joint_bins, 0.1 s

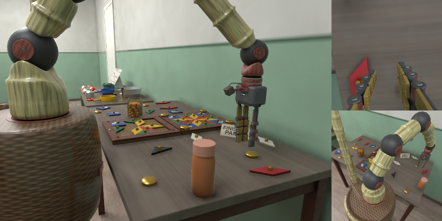R joints -1 33 26 77 1 44 -16, 687 9 98, 0 1 -100, -29 96 1, 36. Torso joints 312. Base. Camera 373 -723 371, 6 97 -23, 100 -6 0

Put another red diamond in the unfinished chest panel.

132 138 124 117 128 132 124 70 128 128 128 128
